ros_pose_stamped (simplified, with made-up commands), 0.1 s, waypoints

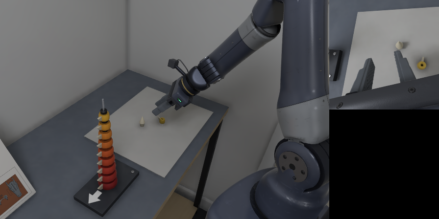R 510 73 121, 47 47 -75, 69 -73 -2, 37. Base. Camera -69 516 661, 62 -51 -60, -58 -81 8
pose: {position: {x: 0.5099, y: 0.0726, z: 0.1213}, orientation: {x: -0.871, y: -0.341, z: -0.323, w: 0.140}}
gripper: {position: 0.0370}
base: {forward: 0.0000, left: 0.0000, turn_left: 0.000}

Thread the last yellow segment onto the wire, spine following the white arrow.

pose: {position: {x: 0.5413, y: 0.0225, z: 0.0787}, orientation: {x: -0.883, y: -0.311, z: -0.330, w: 0.124}}
base: {forward: 0.0000, left: 0.0006, turn_left: 0.000}
